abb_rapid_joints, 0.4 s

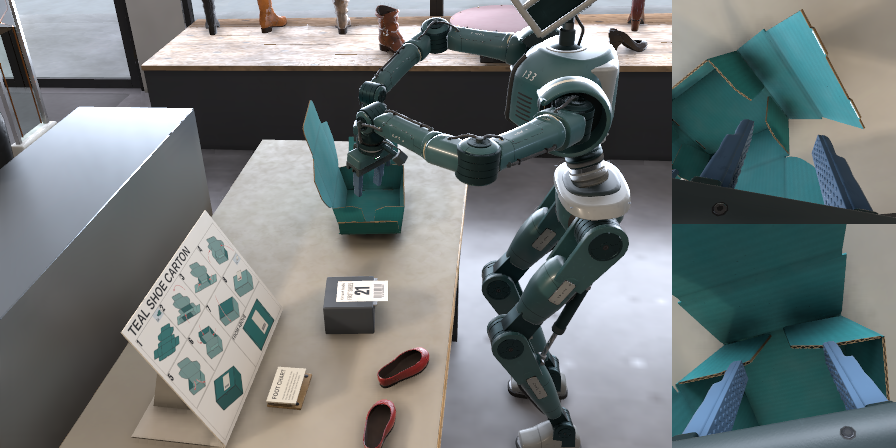R joints 97 26 -111 84 98 -72 -33, 518 -123 97, 2 0 -100, -100 2 -2, 69. L joints 93 48 -90 94 97 -78 1, 517 192 188, 11 -23 -97, 71 70 -8, 53. Torso joints 388. Base. Camera 394 1808 1060, 11 -85 -52, -99 -9 -7
T_ROB_R: MoveAbsJ [97.0,25.9,-111.2,83.9,97.5,-72.5,-33.1], vmax, fine, tool0;
T_ROB_R: g_MoveTo 68.6;
T_ROB_L: MoveAbsJ [92.9,47.6,-89.6,94.1,96.8,-78.2,1.0], vmax, fine, tool0;
T_ROB_L: g_MoveTo 53.4;
Set_torso [388.1];
Set_base [0.0,0.0,0.0];

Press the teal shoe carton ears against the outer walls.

T_ROB_R: MoveAbsJ [96.0,26.1,-112.0,84.6,96.6,-71.2,-32.3], vmax, fine, tool0;
T_ROB_R: g_MoveTo 69.5;
T_ROB_L: MoveAbsJ [88.1,57.8,-86.0,92.7,101.4,-70.4,13.3], vmax, fine, tool0;
T_ROB_L: g_MoveTo 70.4;
Set_base [-0.1,0.0,0.0];
